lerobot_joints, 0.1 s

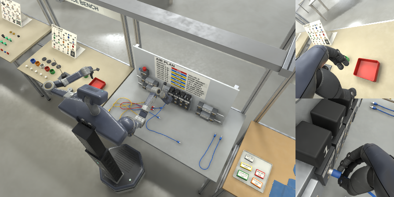R joints -11 42 11 66 -36 -87 97, 636 -249 977, 39 16 -91, -1 -98 -17, 4, tips 13 36 124, 24 57 125, 7 53 125, -10 43 56, -22 42 51. L joints 94 101 -85 115 64 -74 71, 409 451 1158, 3 4 -100, -72 -69 -5, 50, tips 15 -15 125, 24 -80 126, 7 -79 126, -10 -40 66, -21 -39 59. Torso joints 690. Base. Camera -371 -766 2748, 43 33 -84, 53 -84 -6
{"right_j1.pos": -11.3, "right_j2.pos": 41.9, "right_j3.pos": 11.3, "right_j4.pos": 65.5, "right_j5.pos": -36.0, "right_j6.pos": -87.2, "right_j7.pos": 97.1, "right_grip.pos": 4, "right_thumb_x.pos": 13.0, "right_thumb_y.pos": 35.8, "right_thumb_z.pos": 123.7, "right_index_x.pos": 24.3, "right_index_y.pos": 57.1, "right_index_z.pos": 124.7, "right_middle_x.pos": 6.8, "right_middle_y.pos": 52.5, "right_middle_z.pos": 125.2, "right_ring_x.pos": -10.0, "right_ring_y.pos": 43.4, "right_ring_z.pos": 55.6, "right_little_x.pos": -21.9, "right_little_y.pos": 41.6, "right_little_z.pos": 50.7, "left_j1.pos": 94.3, "left_j2.pos": 100.9, "left_j3.pos": -85.2, "left_j4.pos": 115.5, "left_j5.pos": 64.3, "left_j6.pos": -74.3, "left_j7.pos": 70.7, "left_grip.pos": 52, "left_thumb_x.pos": 14.6, "left_thumb_y.pos": -14.6, "left_thumb_z.pos": 124.8, "left_index_x.pos": 24.1, "left_index_y.pos": -79.6, "left_index_z.pos": 125.8, "left_middle_x.pos": 6.8, "left_middle_y.pos": -79.1, "left_middle_z.pos": 125.6, "left_ring_x.pos": -9.8, "left_ring_y.pos": -40.0, "left_ring_z.pos": 66.1, "left_little_x.pos": -21.2, "left_little_y.pos": -39.3, "left_little_z.pos": 59.4, "t1.pos": 689.7, "forward.pos": 0.0, "left.pos": 0.0, "turn_left.pos": 0.0}

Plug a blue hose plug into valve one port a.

{"right_j1.pos": -11.8, "right_j2.pos": 40.9, "right_j3.pos": 11.2, "right_j4.pos": 67.2, "right_j5.pos": -35.8, "right_j6.pos": -87.5, "right_j7.pos": 97.1, "right_grip.pos": 0, "right_thumb_x.pos": 18.4, "right_thumb_y.pos": 66.3, "right_thumb_z.pos": 109.7, "right_index_x.pos": 20.7, "right_index_y.pos": 42.7, "right_index_z.pos": 118.7, "right_middle_x.pos": 4.5, "right_middle_y.pos": 37.1, "right_middle_z.pos": 116.7, "right_ring_x.pos": -10.3, "right_ring_y.pos": 42.8, "right_ring_z.pos": 55.6, "right_little_x.pos": -21.3, "right_little_y.pos": 41.1, "right_little_z.pos": 51.1, "left_j1.pos": 94.4, "left_j2.pos": 100.9, "left_j3.pos": -85.2, "left_j4.pos": 115.5, "left_j5.pos": 64.4, "left_j6.pos": -74.3, "left_j7.pos": 70.6, "left_grip.pos": 52, "left_thumb_x.pos": 14.6, "left_thumb_y.pos": -14.6, "left_thumb_z.pos": 124.8, "left_index_x.pos": 24.1, "left_index_y.pos": -79.6, "left_index_z.pos": 125.8, "left_middle_x.pos": 6.8, "left_middle_y.pos": -79.1, "left_middle_z.pos": 125.6, "left_ring_x.pos": -9.8, "left_ring_y.pos": -40.0, "left_ring_z.pos": 66.1, "left_little_x.pos": -21.2, "left_little_y.pos": -39.3, "left_little_z.pos": 59.4, "t1.pos": 689.7, "forward.pos": 0.2, "left.pos": 0.0, "turn_left.pos": 0.0}
